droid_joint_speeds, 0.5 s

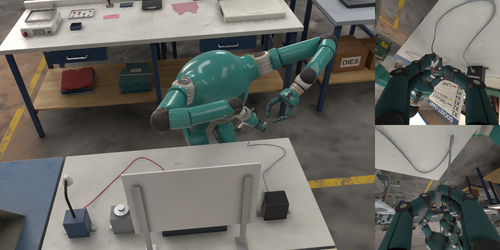R joints 124 74 -76 128 113 -48 -101, 401 -1 148, 1 65 -76, -100 1 0, 4, tips 0 -11 145, 12 10 146, -12 11 147. L joints 136 89 -93 128 -42 42 75, 406 54 186, -1 -75 -66, 92 26 -31, 23, tips 0 21 146, 12 -20 147, -12 -20 147. Torso joints 347. Base. Camera 1350 -842 1207, -69 34 -64, 48 88 -5

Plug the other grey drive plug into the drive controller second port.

[0.00, 0.00, 0.00, 0.00, 0.00, 0.00, 0.00, 1.00, 0.000, 0.000, 0.000, 0.000, 0.000, 0.000, 0.000, 0.000, 0.000, -0.06, -0.17, -0.02, -0.04, -0.04, -0.10, 0.01, 0.82, 0.000, 0.000, 0.000, 0.000, 0.000, 0.000, 0.000, 0.000, 0.000, 0.000, 0.000, 0.000, 0.000]
